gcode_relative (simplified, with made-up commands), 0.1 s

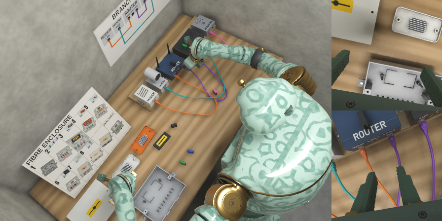R 519 -252 146, 34 -6 -94, -17 -98 0, 31. L 416 385 158, 27 0 -96, 0 -100 0, 110. Base. Camera 39 397 1303, 34 -30 -89, -81 -58 -11

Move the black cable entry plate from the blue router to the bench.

T1 G91 G1 X22.6 Y0.5 Z1.5 A0.0 B0.1 C1.9 S31.0
